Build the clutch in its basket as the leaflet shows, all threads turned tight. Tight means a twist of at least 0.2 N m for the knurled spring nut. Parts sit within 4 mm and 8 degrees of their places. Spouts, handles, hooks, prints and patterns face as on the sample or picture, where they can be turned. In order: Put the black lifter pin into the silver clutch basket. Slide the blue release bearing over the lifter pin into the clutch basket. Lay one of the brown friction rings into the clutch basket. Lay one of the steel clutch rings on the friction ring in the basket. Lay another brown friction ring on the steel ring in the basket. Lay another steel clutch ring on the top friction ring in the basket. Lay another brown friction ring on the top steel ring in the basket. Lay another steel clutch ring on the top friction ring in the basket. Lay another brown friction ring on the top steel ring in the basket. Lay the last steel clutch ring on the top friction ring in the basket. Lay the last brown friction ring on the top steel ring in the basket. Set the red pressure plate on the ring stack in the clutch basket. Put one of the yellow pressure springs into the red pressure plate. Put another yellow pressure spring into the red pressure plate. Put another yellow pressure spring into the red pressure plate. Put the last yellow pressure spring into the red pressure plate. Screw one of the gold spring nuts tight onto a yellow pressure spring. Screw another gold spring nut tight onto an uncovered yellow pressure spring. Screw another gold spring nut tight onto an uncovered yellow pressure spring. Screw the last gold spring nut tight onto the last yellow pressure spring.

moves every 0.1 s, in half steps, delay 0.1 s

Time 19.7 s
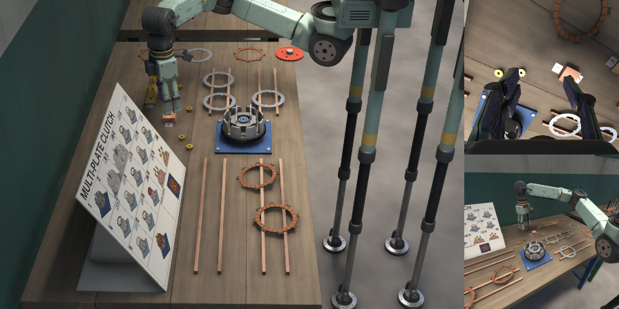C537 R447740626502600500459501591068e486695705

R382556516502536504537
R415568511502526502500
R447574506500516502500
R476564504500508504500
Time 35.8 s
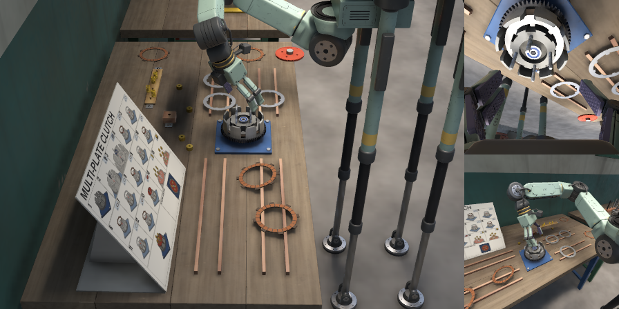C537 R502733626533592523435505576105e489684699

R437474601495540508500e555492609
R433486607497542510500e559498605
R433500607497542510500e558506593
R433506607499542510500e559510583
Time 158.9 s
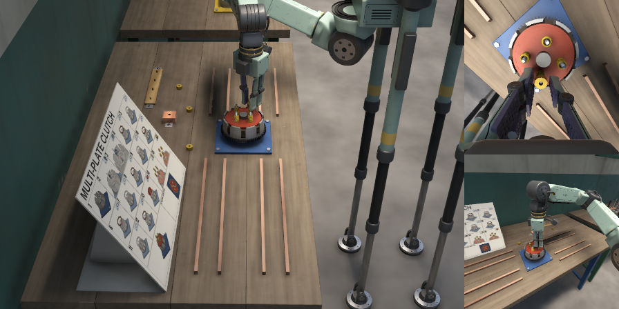C537 R508736624500600500415500552023e504695712

R500502500502430500500
R500500500502470500500
R500498500500492500500
hold
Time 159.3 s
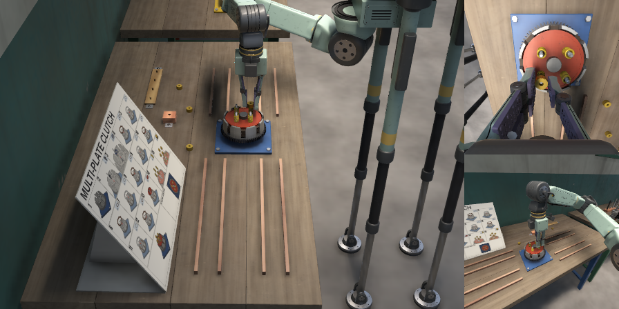C537 R508737624500600500400500501017e501702710

hold
hold
hold
hold
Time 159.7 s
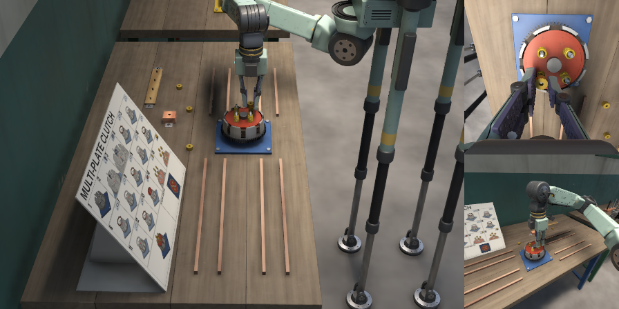C537 R508737624500600500400500500017e501702710

hold
R500496500
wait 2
R500496500500546500500
R500496500500594500500
R500496502500616500500
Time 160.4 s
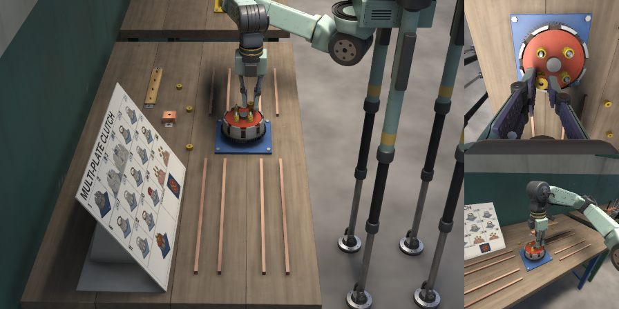C537 R508737624500600500401500512016e502700710

R500496502500618500500
R500496502500618500500
R500496500500618500500
R502496500500616500500e516468505
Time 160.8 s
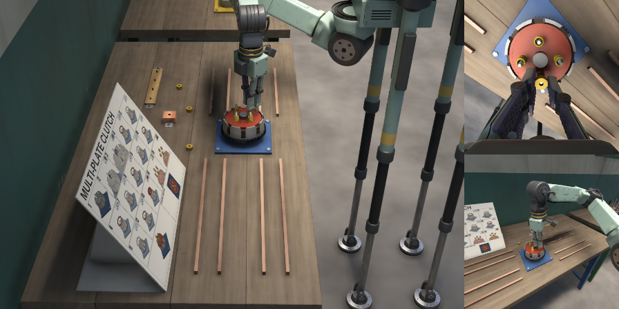C537 R508737624500600500443500582016e506690713

R502496500500616500500e508482503
R502496500500618500500e504492502
R502496500500618500500e500498500
R502496500500618500500e500500500
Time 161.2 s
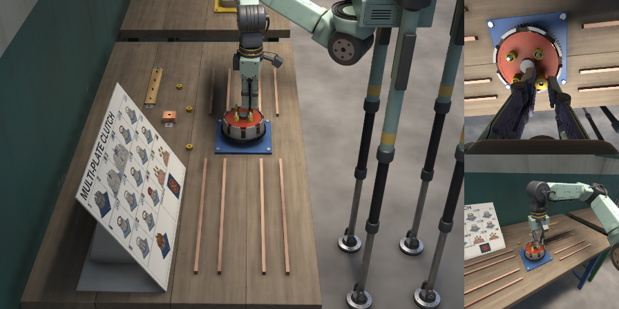C537 R508737624500600500522500598016e508685714

R502496500500616500500e498502500
R502496500500614500500e500500500
R502496498500618502500e502496500
R502496498500618502500e500498498
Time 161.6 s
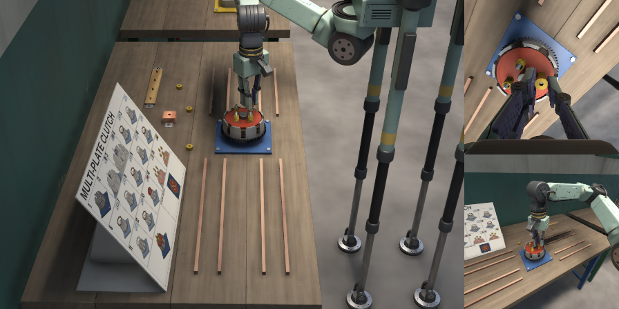C537 R509737624500600500588500548016e508686714

R500496498500618500500e500500500
R500496498500616502500e500498500
R500496498500618502500e498502500
R500496498500616502500e502494500
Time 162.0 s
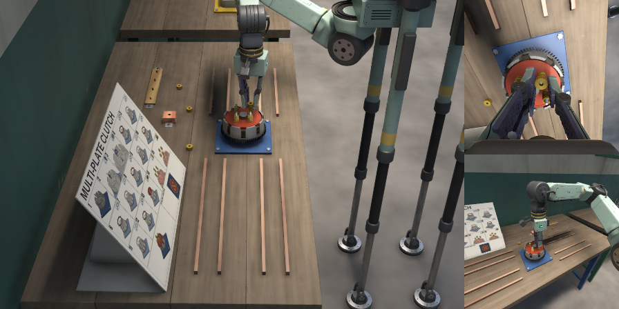C537 R509737624500600500594500466016e508686713

R500496498500614502500e502496500
R500496498500618502500e500500500
R500496498500618502500e500498500
R498496498500618502500e498500498
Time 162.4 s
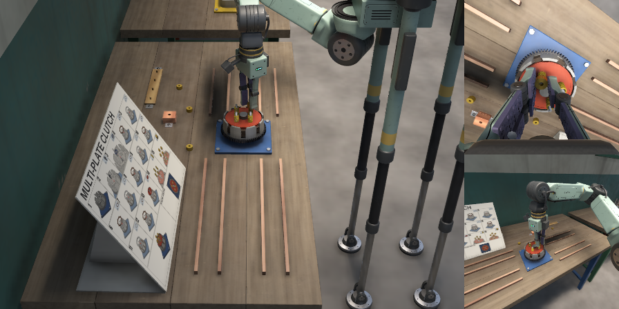C537 R509737624501600500538500407016e508686713

R498494500500618502500e504490500
R498494500500618502500e502496498
R498494500500618502500e508484499
R498494500500618500500e504490498
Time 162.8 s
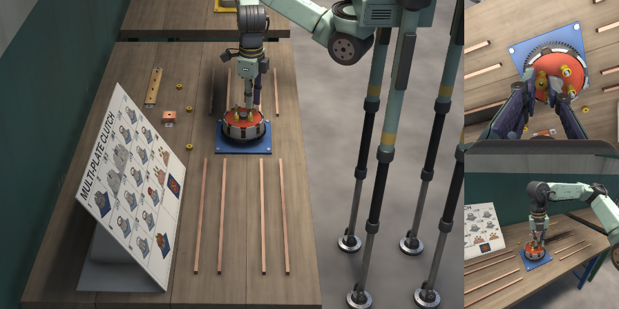C537 R509737624500600500456500410016e508686714

R498494500500612500510e508482499
R500494500500574500506
R500496500500524500500
R500502500502460500500
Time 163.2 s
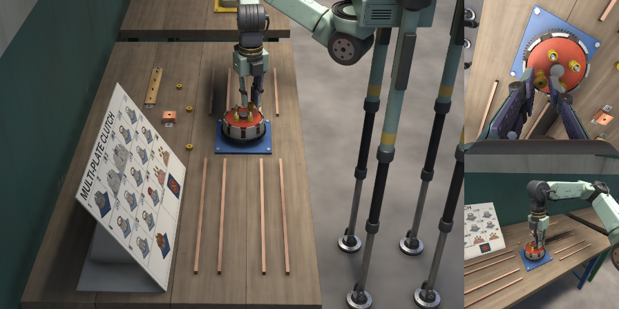C537 R508736624500600499408500462023e510683714

R500502500502410500500
R502500500500386500500e471558491
R502500500500382500500
R500502500500382500500e485534493
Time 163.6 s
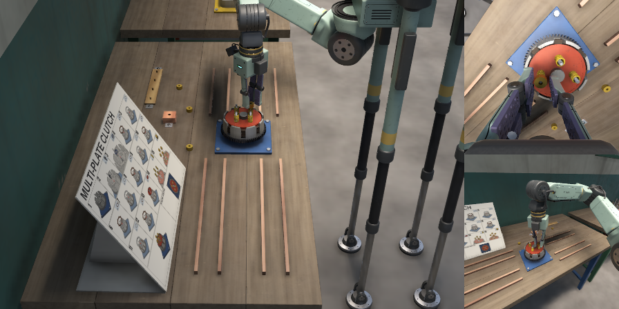C537 R508736624500600500437500422023e506689713

R500502500502384500500e494512496
R500500500500382500500e500500498
R502500500500382500500e500500500
R500500500500382500500e502496502
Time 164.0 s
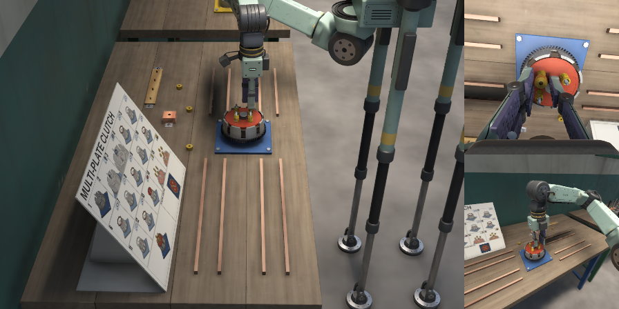C537 R509736623500600500518500402023e504694712

R500500500500382500500e502494500
R500498500500382500500e500502500
R502500502500380500500e502498502
R500500502500382500500e498506498
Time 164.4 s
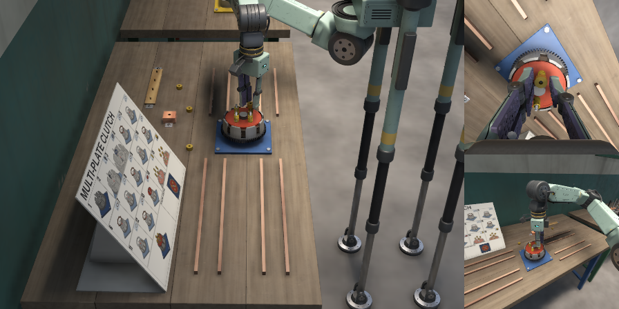C537 R509736624500600500586500448023e504694712

R500500500500384500500e500500500
R500500500500382500500e496510498
R500500502500384500500e500502500
R500500500500380500500e500500500
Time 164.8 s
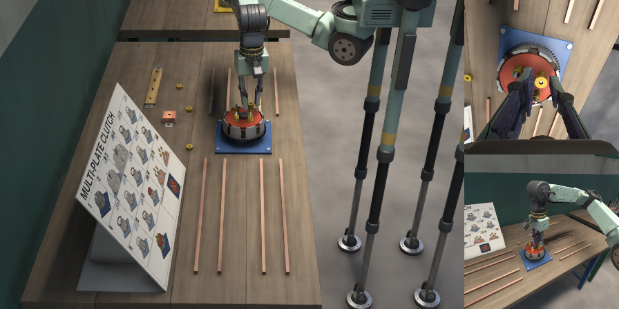C537 R509736624500600500595500530023e504694712

R498500500502380500500e500498500
R498500500500380500500e502494500
R500500500500384500500e500502500
R500498502500380500500e502496500
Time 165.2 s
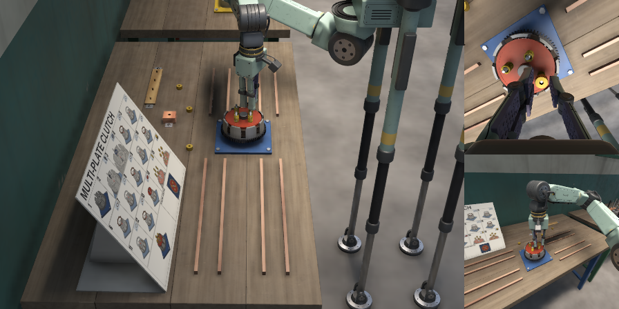C537 R509736624500600500540500592023e504694712

R500500500500382500500e500500498
R498500500500380500500e500498500
R500500500500382500500e500500500
R498500500500382500500e498504498
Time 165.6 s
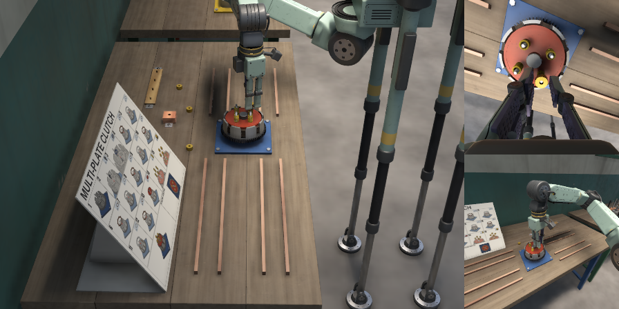C537 R508736624500600500447500585023e504694712

R500500500500390500485
R500500498500426500500
R500500498500468500500
R500500500502492500500
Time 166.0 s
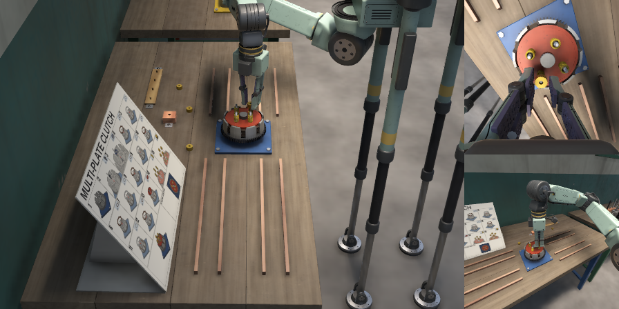C537 R508736624500600499408500539019e503698711

hold
hold
hold
hold
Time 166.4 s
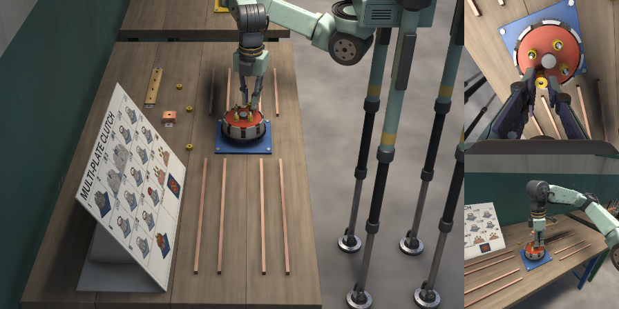C537 R508736624500600500407500535017e503698711

hold
hold
R500502500
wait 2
R500502500500544500500
R502502500500590500500e519456514
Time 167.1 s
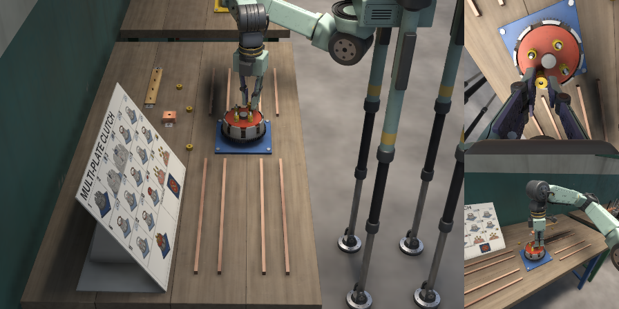C537 R508736624500600500407500536016e503698711

R502502500500614502500
R502502500500612502500
R502502500500612500500
R502502500500612500500e512478505
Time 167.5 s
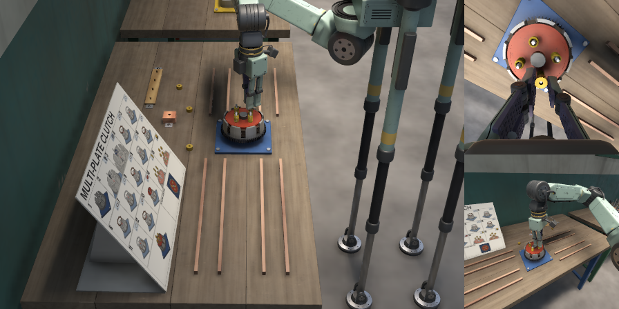C537 R508736624500600500453500588016e507688713

R502502500500614500500e502498500
R502502500500614500500e500500500
R502502500500612500500e498504500
R502502500500612500500e500502500
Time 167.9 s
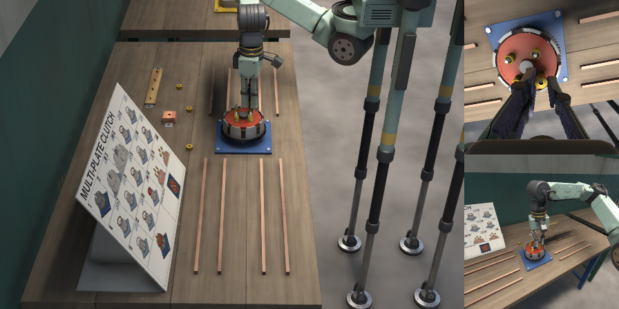C537 R509736624500600500531500595016e509685714

R502502498500614500500e500500500
R502502498500614500500e498502498
R502502498500614500500e500500500
R500502498500614500500e498504502
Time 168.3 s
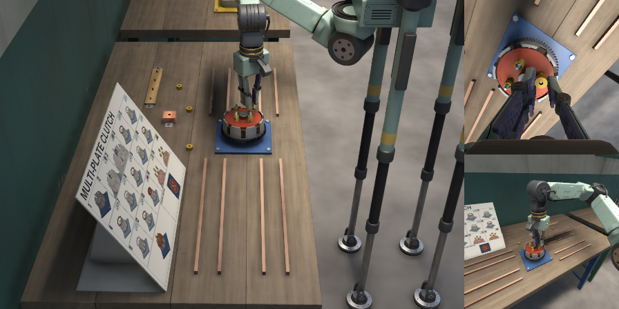C537 R509736624500600500590500543016e508685714

R500502500500614500500e500500500
R500502500500614500500e498502500
R502502498500616500500e496506500
R500502498500616500500e500500500
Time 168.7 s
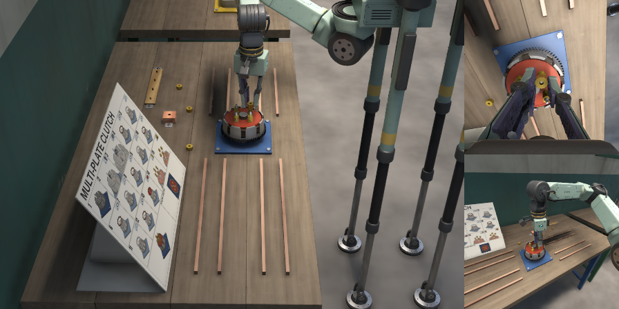C537 R509736624500600500593500465017e508686713

R500502500500618500500e500502500
R502502500500612500500e504494502
R500502500500570500500
R500502500500528500500
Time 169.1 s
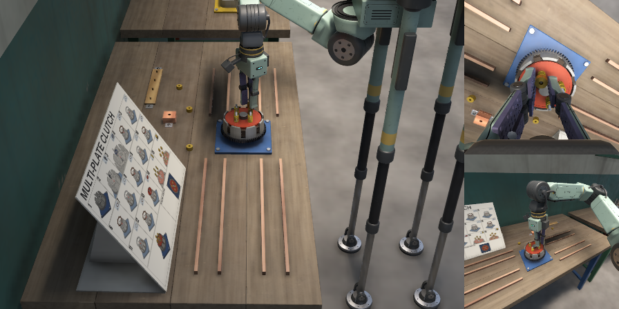C537 R509736624500600500540500408017e508686713

hold
hold
R500502498500550500500e494510497
R500502498500590500500e496506500
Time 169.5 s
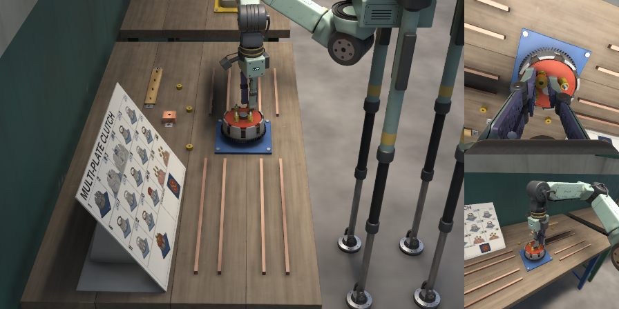C537 R509736624500600500529500404016e509684714

R502502500500576500500e498504500
R502502500500532500510
R500502500500508500506
hold
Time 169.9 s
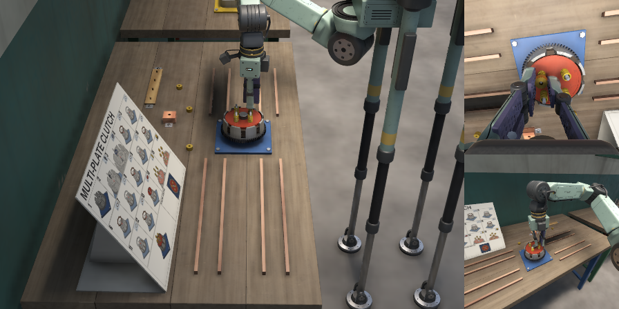C537 R509737624499600500485500401018e508685713

hold
hold
hold
R500488500
R498474504500498500500
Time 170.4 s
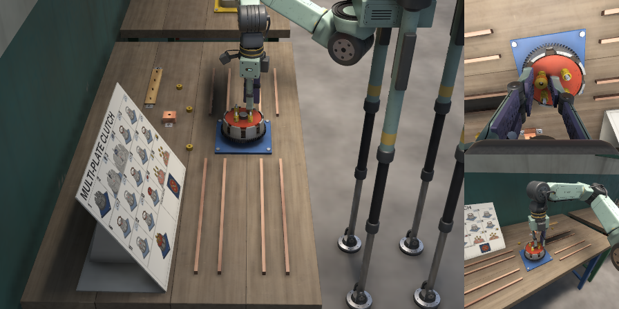C537 R509737624499600500484500401023e508685713

R482466521500490500500
R464470543500482498500
R442484567500472498500
R427500584500464500500
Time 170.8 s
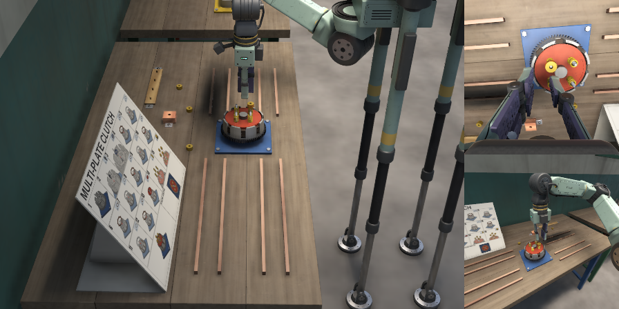C537 R503730630500600500493500400023e510685717

R418512593500460500500e528532567
R418518595502460500504e535522563
R418522595502462502500e540506554
R418528595502460502500e536510547
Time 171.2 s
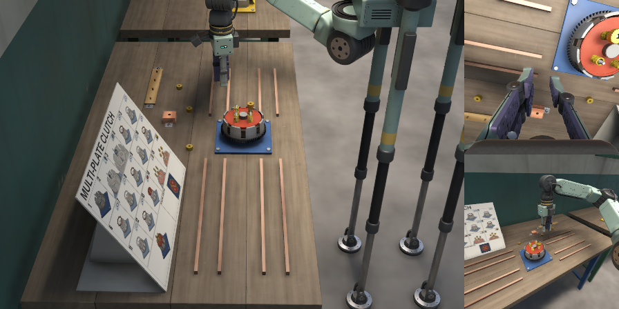C537 R486733649500600500522500402026e515692730

R418530593500460500500e527522540
R418534593500460500500e525512532
R420538592502462502500e522510526
R422540592502462502500e512520519
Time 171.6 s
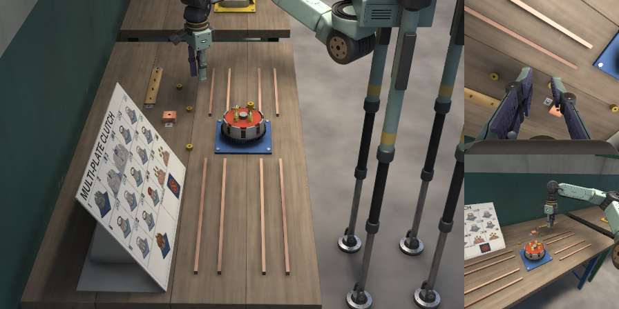C537 R469739668501600499548499412027e521696739

R427542584500464502500e503534514
R434544573500470502500
R456546548502480502500
R476548526502488502500
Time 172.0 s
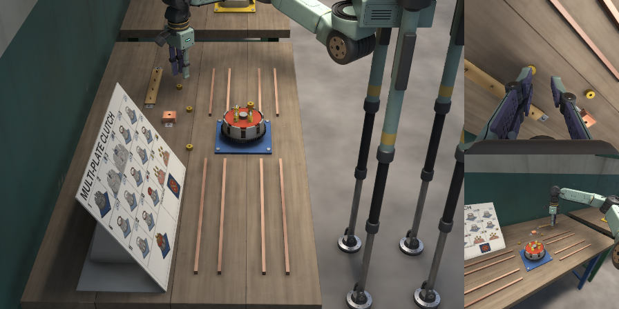C537 R455748685501600499567499426027e523702742

R489546509
R496536502
R500518498
hold
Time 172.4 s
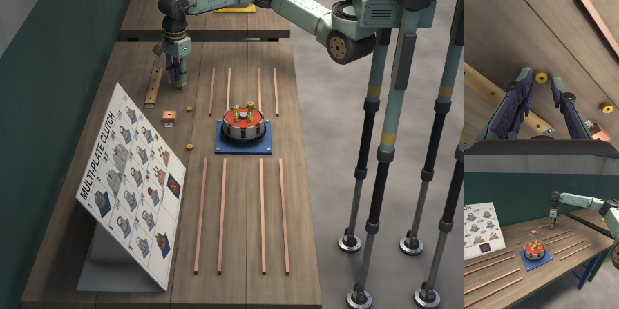C537 R453757687500600500570500428027e523706743

hold
R500500500
hold
R500506500
R502510500
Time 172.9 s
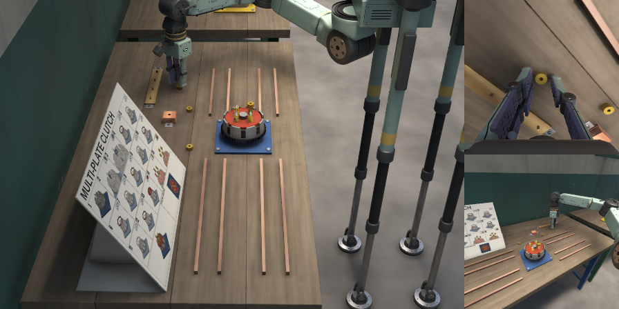C537 R453757687500600500570500428027e523707743

R502514500
R500516500
R500512500
R500506500
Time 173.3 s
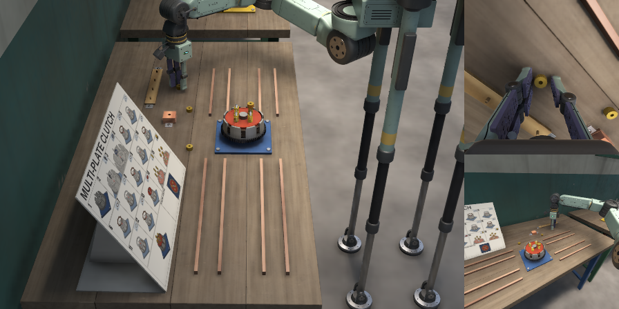C537 R453760687500600500570500428027e523708744

hold
R500500500500500500482
hold
hold
hold
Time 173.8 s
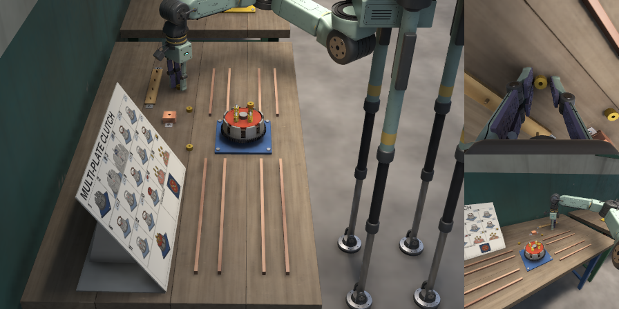C537 R453760687500600500570500428022e523708744

hold
hold
hold
hold
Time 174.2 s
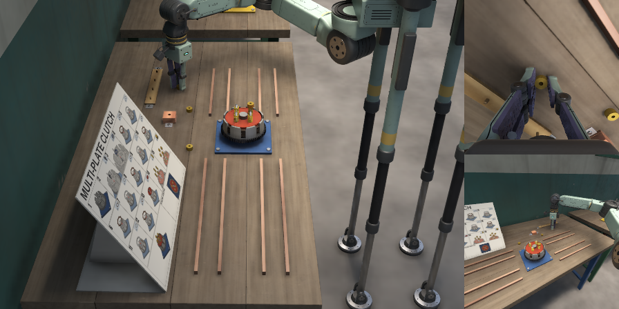C537 R453760687500600500570500428017e523708744

hold
hold
R500488500
R502476498500496500500
R511466483500476500500
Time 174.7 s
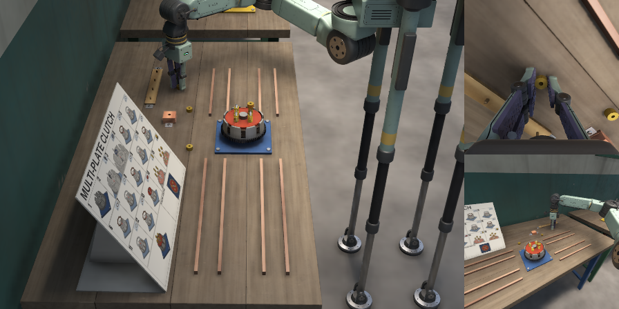C537 R453759687500600500570500428016e523708744

R525462466500454500500
R537460447500434500500
R545462438500420498500
R548464432500410498500e490468481
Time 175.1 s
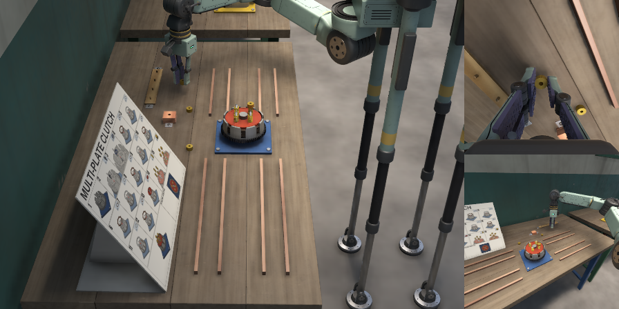C537 R458752681499600500588500452016e522705742

R550466430500408500500e490464479
R552466428500406500500
R550468428500408498500
R550470428500406498500e484468471
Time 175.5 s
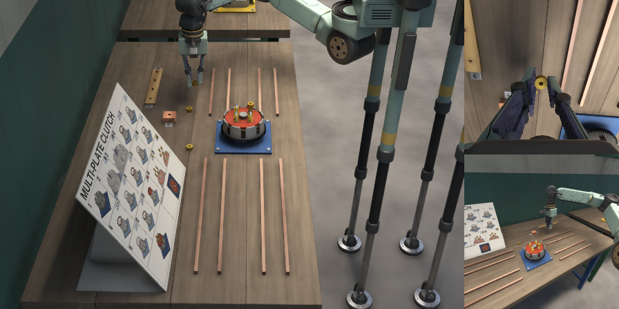C537 R468744666499600500599501516016e520699739

R550472430500408498500e485468469
R550470430500408500500
R548474430498408498500
R550476430498408498500e471494459
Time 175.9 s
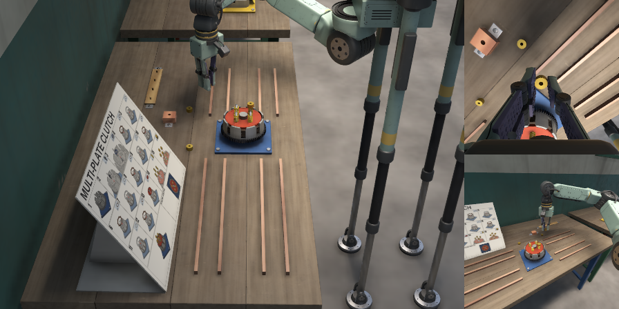C537 R479738651499600501566500575016e516695732

R550476430500408500500e478476456
R550476430500408500500e476478450
R548480430500410498500
R543486437500418498500
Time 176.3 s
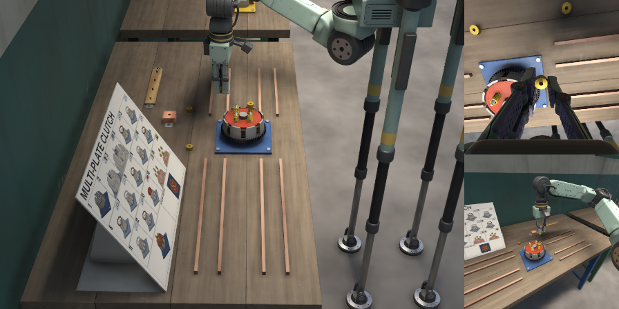C537 R490733636499600500505500600016e510692722

R539492447500430500500
R527500464500450500500
R516506477498470500500e495494486
R507506491e504488500
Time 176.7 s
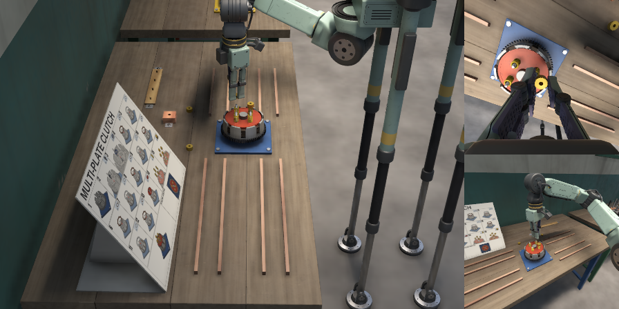C537 R498731625500600501456499590016e504694712

R502502496500496500500
R500500500
hold
hold
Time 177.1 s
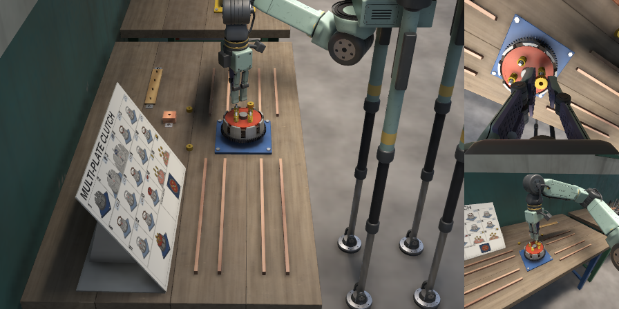C537 R499732624500600500450500587016e505692711

R498504500
R498508500
R500512500
R500514500
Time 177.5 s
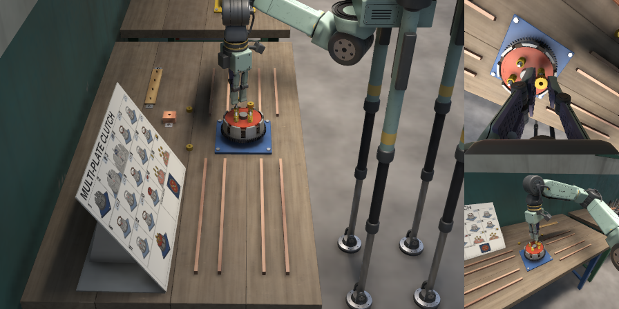C537 R499733624500600500450500587016e505693712

R500516500
R500514500
R500510500
hold
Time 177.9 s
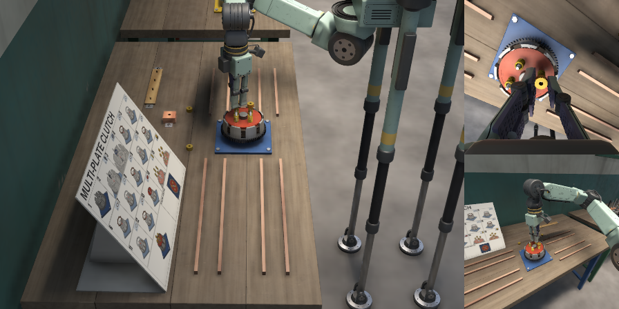C537 R499736624500600500450500587016e504694712

R500502500
hold
hold
R500500500500548500500
R500500500500594500500
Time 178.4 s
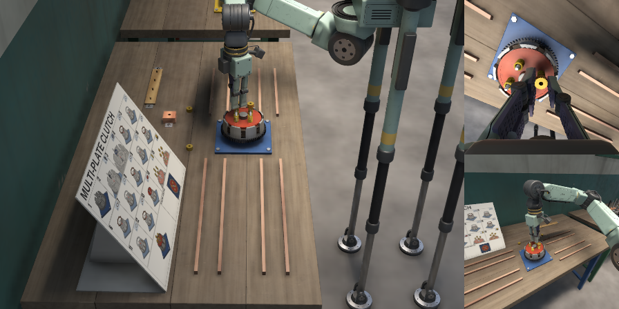C537 R499736624500600500453500588016e504694712

R500500498500614500500
R500500498500616500500
R500500498500616502500e512476503
R500500498500618502500e500500500
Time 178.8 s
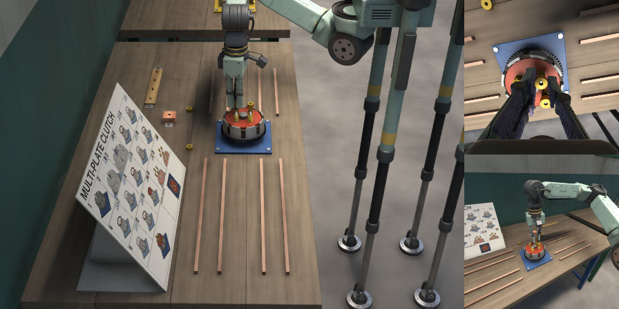C537 R499736624500600500531500595016e508686713

R500500498500618500500e498502500
R500500498498616500500e498506502
R500500498500614502500e502496500
R500500498500618500500e500502500
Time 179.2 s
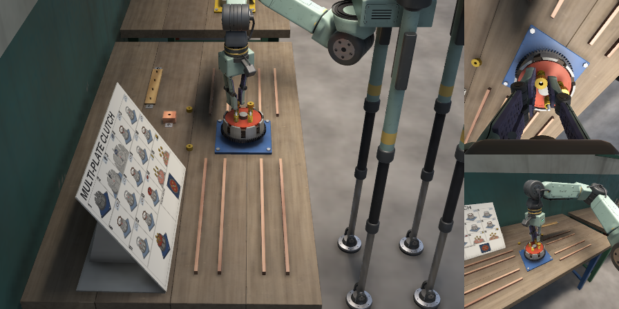C537 R499736624500600500595500531016e508686713

R500500498500616502500e500498500
R500500498500614502500e498504500
R498500498500618502500e496506500
R498498498500618502500e500500500
